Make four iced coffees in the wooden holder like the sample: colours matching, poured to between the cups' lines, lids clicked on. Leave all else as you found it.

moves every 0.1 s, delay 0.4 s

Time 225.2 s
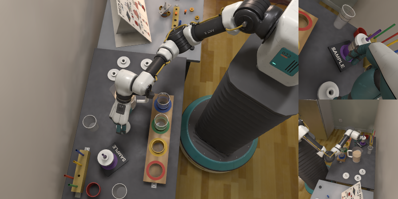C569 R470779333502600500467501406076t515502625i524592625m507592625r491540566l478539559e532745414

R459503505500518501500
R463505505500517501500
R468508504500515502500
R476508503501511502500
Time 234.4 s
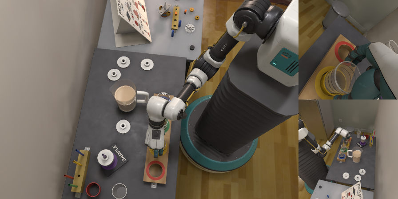C569 R508792312501600501492501400068t515505625i524588626m506588625r490541563l478541556e561762390

Rt500501500
R501496499t500496500i500505500m500504500
R501491499
R501482500
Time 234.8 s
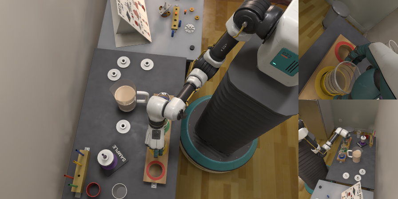C569 R508792312501600501492501400068t515505625i524588626m506588625r490540566l479540558e561762390

R501474500i500501500
R499468499500501500500
R497467499500502500500
R492472498500503500500
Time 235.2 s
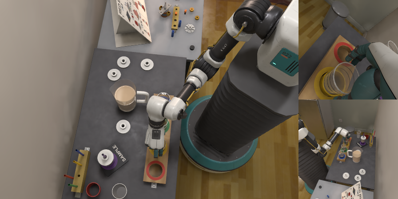C569 R508790311501600501492501400075t515502625i524592626m506591625r490540566l479539559e561762390

R485482496500504500500
R474491493500505500500
R463499490500507500500
R456502488500508500500
